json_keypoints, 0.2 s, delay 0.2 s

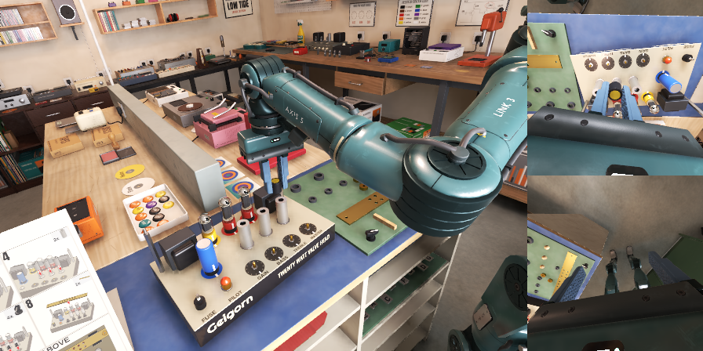R 481 -11 323, 0 0 -100, 0 -100 0, 110. L -3 635 226, 1 0 -100, -56 83 0, 22. Base. Camera -475 520 542, 82 24 -52, 21 -97 -12
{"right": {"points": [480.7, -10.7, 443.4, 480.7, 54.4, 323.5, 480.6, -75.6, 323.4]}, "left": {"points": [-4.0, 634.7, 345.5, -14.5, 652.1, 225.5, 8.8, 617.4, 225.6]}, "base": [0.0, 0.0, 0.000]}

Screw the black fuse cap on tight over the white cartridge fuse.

{"right": {"points": [480.6, -10.4, 443.8, 480.7, 54.6, 323.8, 480.6, -75.4, 323.8]}, "left": {"points": [-55.0, 665.8, 324.7, -65.8, 674.9, 204.5, -42.3, 655.3, 204.8]}, "base": [-0.2, -0.1, 0.000]}
